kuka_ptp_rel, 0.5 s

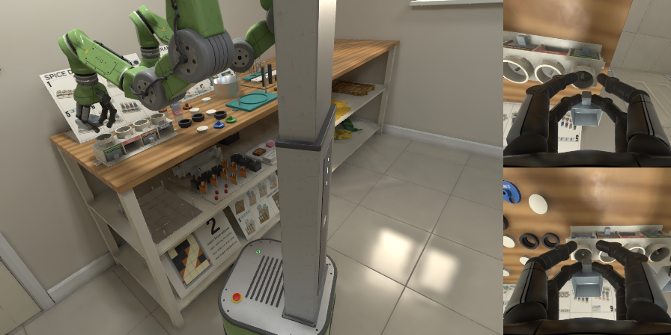R joints -22 -25 69 76 113 148 68, 447 -75 1021, 15 -4 -99, 33 94 1, 27, tips 18 -22 147, 18 21 147, -18 13 144, -18 -14 145. L joints -10 -7 57 64 44 -124 -51, 559 111 991, 23 -6 -97, 24 97 0, 27, tips 19 21 146, 18 -21 147, -18 -14 145, -18 13 145. Torso joints 809. Base. Camera -269 740 1333, 36 -77 -53, -93 -36 -9

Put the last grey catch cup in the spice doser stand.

R: PTP_REL {A1 -10.57, A2 -6.58, A3 -17.32, A4 14.82, A5 10.45, A6 -16.10, A7 24.24}
R: GRIP(26.7)
L: PTP_REL {A1 5.36, A2 -23.21, A3 3.12, A4 22.38, A5 4.29, A6 -2.31, A7 -7.05}
L: GRIP(27.0)
SET_torso({t1 -1.8})
